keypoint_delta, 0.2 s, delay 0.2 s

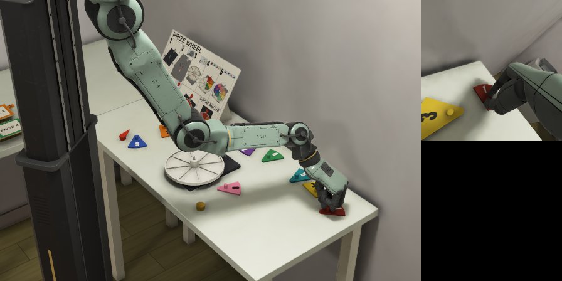R 357 1341 1610, 0 100 0, 87 0 -49, 0, tips 20 42 149, 22 67 150, 8 52 83, -13 48 73. Base. Camera 1367, 0 56 83, 100 0 0

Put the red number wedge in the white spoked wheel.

R495483503496499502504499498t501506498i501493498m500500494r500501495 B500500500
